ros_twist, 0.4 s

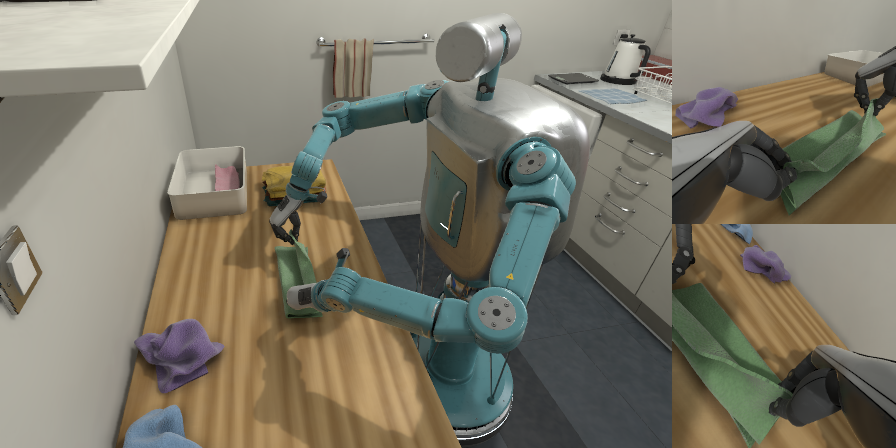R 531 -119 62, -21 -3 -98, 97 14 -22, 0, tips 15 38 124, 21 48 125, 5 48 125. L 518 123 52, -29 -56 -77, -95 26 17, 0, tips 19 -48 121, 21 -58 125, 5 -51 122. Base. Camera 625 849 772, -19 -81 -56, -97 22 0

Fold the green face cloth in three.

right_twist: {linear: {x: 0.036, y: 0.000, z: -0.031}, angular: {x: -0.06, y: 0.41, z: 0.00}}
right_gripper: {position: 0.000}
right_thumb: {thumb_x: 0.000, thumb_y: 0.000, thumb_z: 0.000}
right_index: {index_x: 0.000, index_y: 0.000, index_z: 0.000}
right_middle: {middle_x: 0.000, middle_y: 0.000, middle_z: 0.000}
left_twist: {linear: {x: 0.031, y: 0.000, z: -0.018}, angular: {x: -0.10, y: 0.34, z: -0.26}}
left_gripper: {position: 0.000}
left_thumb: {thumb_x: 0.000, thumb_y: 0.000, thumb_z: 0.000}
left_index: {index_x: 0.000, index_y: 0.000, index_z: 0.000}
left_middle: {middle_x: 0.000, middle_y: 0.000, middle_z: 0.000}
cmd_vel: {linear: {x: 0.000, y: 0.000}, angular: {z: 0.000}}
